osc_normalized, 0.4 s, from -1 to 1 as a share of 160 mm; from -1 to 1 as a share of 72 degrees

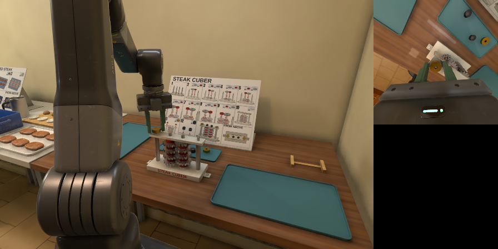R 459 115 147, 0 0 -100, 66 -75 0, 37. Base. Camera -153 -271 443, 85 37 -37, 40 -92 -1

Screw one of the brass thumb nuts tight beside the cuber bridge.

[-0.001, 0.000, 0.005, -0.005, -0.004, 0.402, 0.35, 0.000, 0.000, 0.000]
